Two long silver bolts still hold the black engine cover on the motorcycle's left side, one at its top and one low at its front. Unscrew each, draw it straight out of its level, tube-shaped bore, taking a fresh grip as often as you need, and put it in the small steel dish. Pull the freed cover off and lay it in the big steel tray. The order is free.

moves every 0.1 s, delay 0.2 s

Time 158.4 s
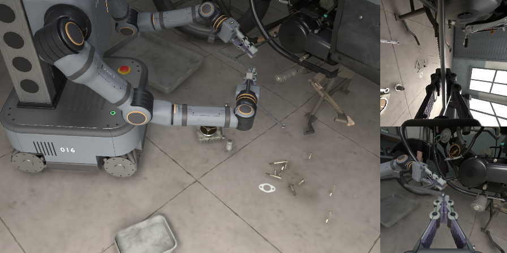C546 R555723530521501598598500479000e463711474 L558721559567529432520404478009e441719605

R496493500502500499500
R494485501503500499500
R492479501
R492475501 L500498500500499499500
R493475501501499500500 L500499500498499498500
R492478501501498500500 L500499500495500496500
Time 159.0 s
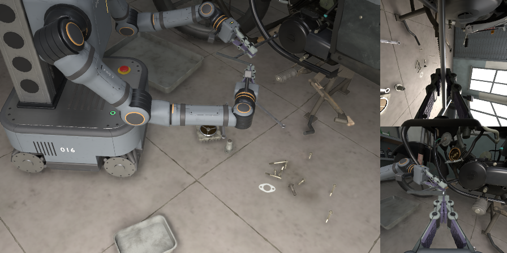C546 R554719530521498598598499479000e461713474 L558721559567530432520404478009e441719605

R487489496501497500500 L500499500491500492500
R479503492501496500500 L500498500486500488500
R472517495501493500500 L500498499483499486500
R468524504501490500500 L500497500481499485500
R469526515501487500500 L500497500481499484500
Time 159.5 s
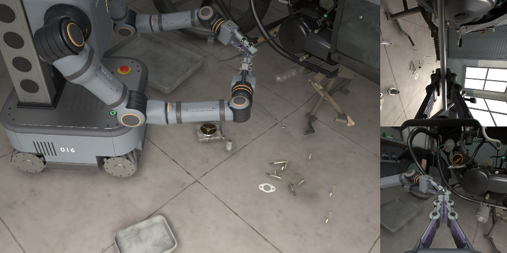C546 R549713529519498598598500481000e457715475 L558721559569517430511401487009e439720604

R471525523501486499500 L500497500481500484500
R474524528501485499500 L500497500481500485500
R476523530500485500500 L500497500481500485500
R482519526500487500500 L500497501481499485500
R489514519500491500500 L500496501481499486500
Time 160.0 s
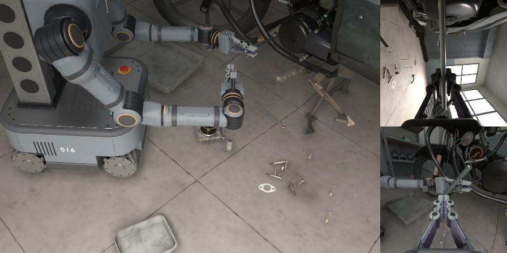C546 R537724535501496600600499499000e455716477 L558720559569481431488402515009e438722598

R495507511 L500497501487499490500
L500497500
hold
R499499500 L500498500499500501500
hold
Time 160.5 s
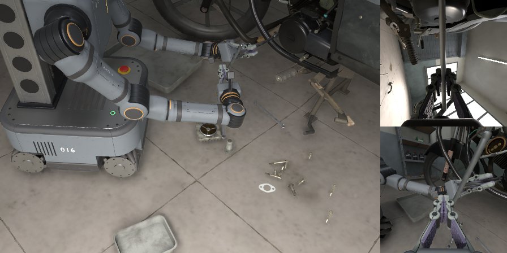C546 R532730543489496599599500511000e459713481 L558720559564454438470411535009e444722591

R499499500500499500500 L500498500499500500500
R498499502 L501499499495499496500
R498498505500497500500 L502499498492498492500
R498498508 L503500496490497490500
R501497509500497500500 L503499496490497491500
R504498509 L502499497493498494500
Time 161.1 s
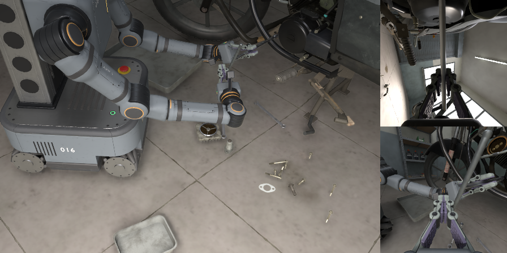C546 R531730544488496599599500512000e460713481 L559720559562448441465415539009e447722589

R507498508
R508498505500501500500
R507499503
R505499501
R502499500
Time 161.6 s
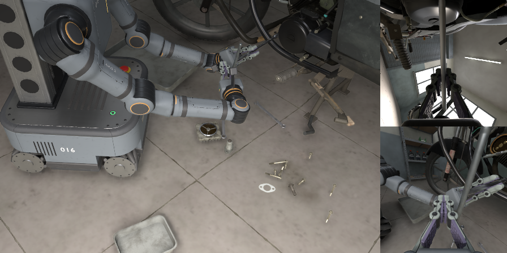C546 R533729547485496599599500515000e464709483 L559720558559438448456422544009e453720585

hold
hold
hold
R503494495500503500500
R506489491500504500500 L500498500500501501500
R506489490500505499500 L500499499505501506500
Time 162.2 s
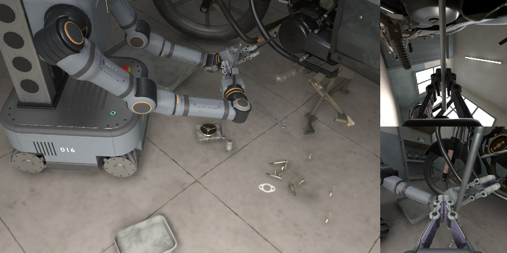C546 R535729548486496599599500514000e465708483 L559720558559438448456422544009e453720585

R504493493 L500499499510501511500
R502497496500502500500 L500500499515501514500
R502500498500501500500 L500500499516500515500
R502502498 L499500500516501515500
R503504498500502500500 L498499501516502515500
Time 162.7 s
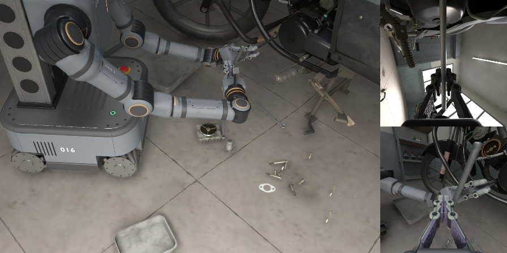C546 R537726545491496600600499509000e463710482 L560720558564450442465414536009e446722588

R504506496500503500500 L497498502516502516500
R506509495500504500500 L496498502516503516500
R507511494499505500500 L496498502516503516500
R508511493499506500500 L495497502516502515500
R510509491499507500500 L495496503516502515500
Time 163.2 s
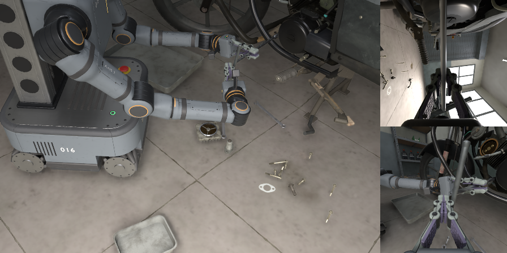C546 R538729543493496600600500507000e463710480 L560722557572485432489401511009e438722598

R512506489499508500500 L495496503516502516500
R516500485499509500500 L495497504516502516500
R519493482500511500500 L495498503517502517500
R521485481500511500500 L496498503516502517500
R521478481500511500500 L497498503516501517500
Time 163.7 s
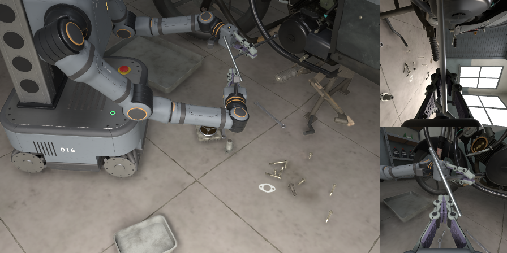C546 R541732540502497600600500498000e462711478 L559721558569514429508401489008e439721603

R518471483500509500500 L498499503511500512500
R515466486500507500500
R508463492500503500500
R501461500500499500500 L499500501
R492463509501493500500
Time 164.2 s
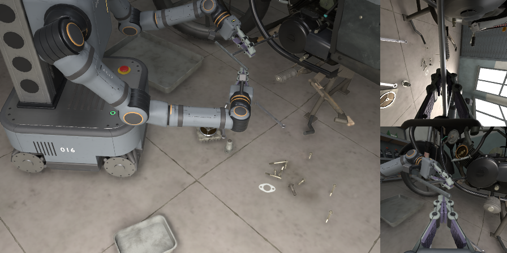C546 R550723532516497599599500484000e460713475 L558720559563540434527408470007e444719604

R485466517501489500500
R478473525501485500500
R475481529501483500500
R480490522501487499500
R489495512
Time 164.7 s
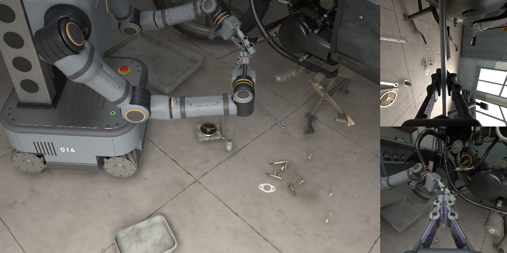C546 R545708537505497600600500495000e462711480 L558721559563540434527408470007e444719605

hold
R499498501500499500500
R499499501
hold
L501498499
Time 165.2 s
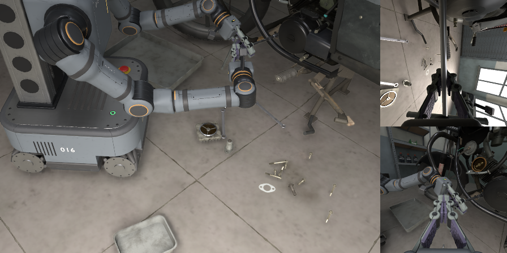C546 R542706542496496600600499504000e463710481 L558721559563540434527408470006e444719605

L503499497
L506501494
L509503491
L510504489
L510504490
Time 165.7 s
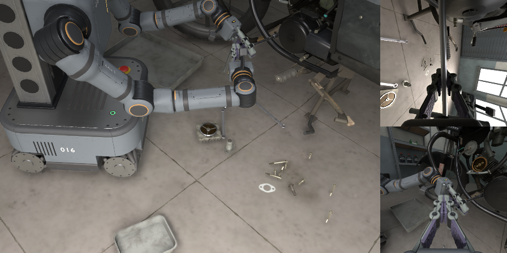C546 R542707542495497600600500505000e463710481 L558721558563540434527408470006e444719604

L509504491
R500500500501499496500 L506502493501501500500
R499502498501499492530 L504501496
R499505496501498489500
R498506495501498488500
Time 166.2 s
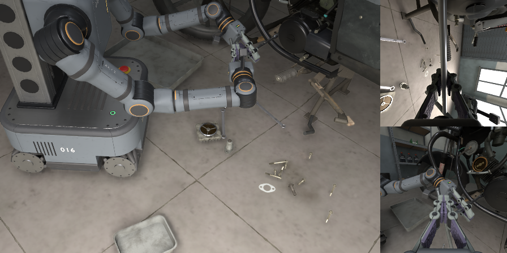C546 R542707542494497600600497506000e463710481 L562724555563541434527409470006e447720598

R498506495501497488500
R498506495501497488500
hold
hold
R500500500500500498500
